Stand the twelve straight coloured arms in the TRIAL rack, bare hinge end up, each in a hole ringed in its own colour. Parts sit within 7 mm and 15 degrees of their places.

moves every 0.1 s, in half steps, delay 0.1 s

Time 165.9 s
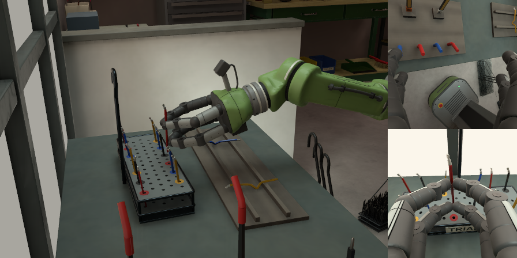C521 R489568425406528479478500597000t518492646i518508647m482507646r482493646e618565466 L573559337452581533494459591126t518574647i518426647m482426647r482574647e650552358

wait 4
R501498501
hold
hold
R503506503499500499500
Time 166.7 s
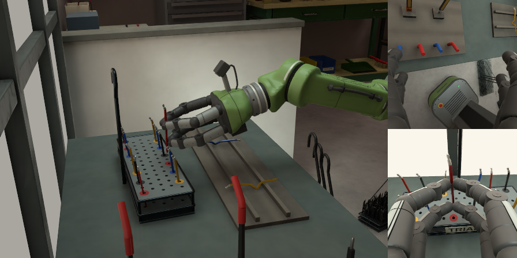C521 R488568425406528478477500597000t518492646i518508647m482507646r482493646e618565466 L573559337452581533494459591126t518574647i518426647m482426647r482574647e650552358

R504514504496500499500
R506520503496500499500
R506520503496500499500
R504520501
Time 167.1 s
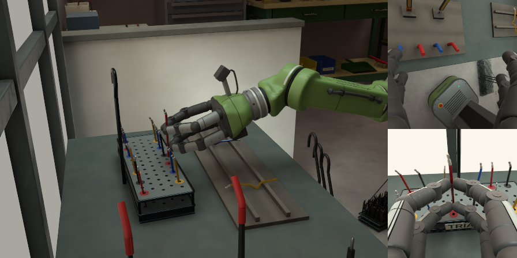C521 R489571425407528478477502597000t518492646i518508647m482507646r482493646e618565467 L573559337452581533494459591126t518574647i518426647m482426647r482574647e650552358

R501518501
R501518501
R501520501501500499500
R507512501504500487500
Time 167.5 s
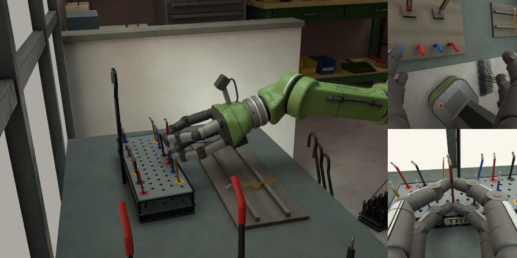C521 R489575425407528477477503597000t518492646i518508647m482507646r482493646e619566467 L573559337452581533494459591126t518574647i518426647m482426647r482574647e650552358

R511502502506500473500
R511494502507500466500
R507494501507500463500
R504496501509500462500
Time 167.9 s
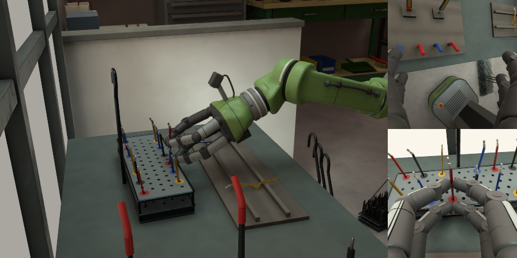C521 R491576426413546479478503598000t518492646i518508647m482507646r482493646e617564466 L573559337452581533494459591126t518574647i518426647m482426647r482574647e650552358

R501494501509500462500
R501494501509500464500
R504494501509500464500
R504494501507500463500
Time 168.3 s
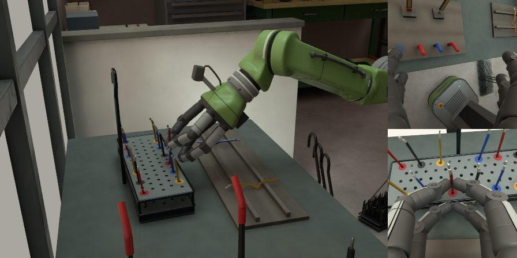C521 R491577426428567483479503598000t518492646i518508647m482507646r482493646e607558463 L573559337452581533494459591126t518574647i518426647m482426647r482574647e650552358

R501490501507500466500
R500492503505500477500
R503496503
hold
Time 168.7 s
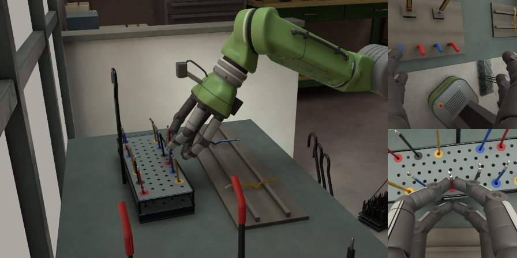C521 R492576426443581486479503598000t518492646i518508647m482507646r482493646e597551459 L573559337452581533494459591126t518574647i518426647m482426647r482574647e650552358

Ri500496498
hold
R503498500501500499500
R501498501504500490500
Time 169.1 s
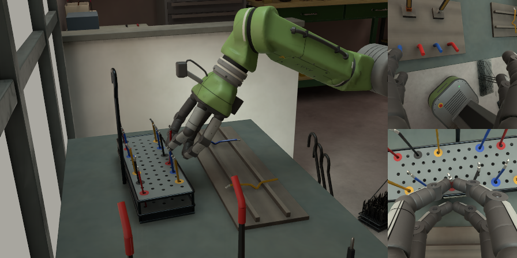C521 R492576426443581486479503598000t518492646i518507647m482507646r482493646e597550459 L573559337452581533494459591126t518574647i518426647m482426647r482574647e651552358

R501498501505500483500
R500500500504500479500
R500504500505500477500
R500504500506500476500
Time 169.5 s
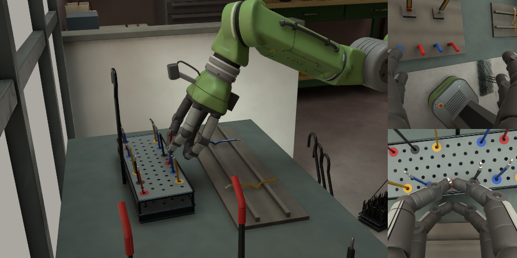C521 R492576426451587488480502598000t518492646i518507647m482507646r482493646e592547458 L573559337452581533494459591126t518574647i518426647m482426647r482574647e650552358

R497504500506500473500
R491502497506500473500
R487500496505500474500t500502500i500497499m500498499r500502499
Rt500501500i500499500m500499500r500501500
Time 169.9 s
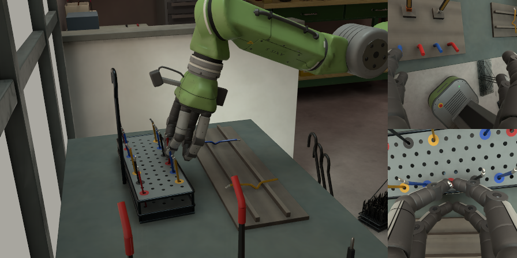C521 R491578426470595493480501598000t518492646i518507647m482507646r482493646e582539455 L573559337452581533494459591126t518574647i518426647m482426647r482574647e651552358

R500498500501500496500t500499500i500501500m500501500r500499500
Rt500498500i500501500m500502500r500498500
R504496501500500500500t500498500i500502500m500502500r500498500
Rt500497500i500503500m500503500r500497500
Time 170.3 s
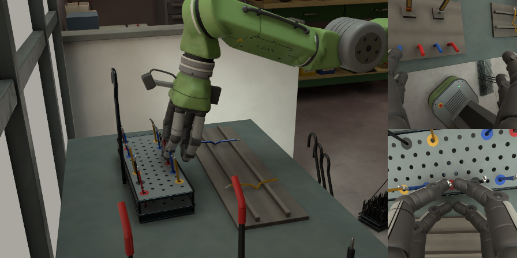C521 R490578426475596494480501598003t518490647i518509647m482508646r482492646e578535454 L573559337452581533494459591126t518574647i518426647m482426647r482574647e651552359

Rt500496500i500505500m500505500r500495500
Rr500495500
Rm500504500
hold
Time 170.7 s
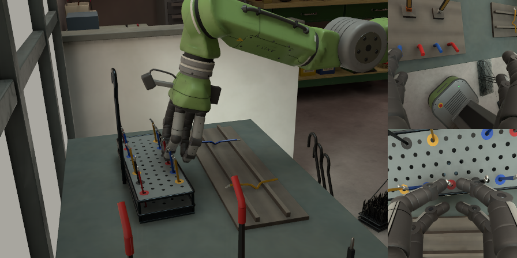C521 R490578426475597493480501598011t518486647i518513647m482513646r482487646e578535454 L573559337452581533494459591126t518574647i518426647m482426647r482574647e651552358

R503498500
R504496501
R516486504
R531472508499500504500
R554448512498500511500
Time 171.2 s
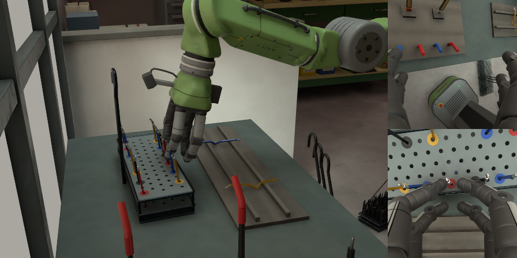C521 R491577426475597493480501598012t518486647i518514647m482514646r482486646e578535454 L573559337452581533494459591126t518574647i518426647m482426647r482574647e651552358

R571430515496498521500t500497500i500504500m500503500r500497500e576526519 Le499496499
R575420516495498534500t500491500i500509500m500509500r500491500
R568428515494496541500t500486500i500514500m500514500r500486500
R550448511495498534500t500484500i500517500m500517500r500483500
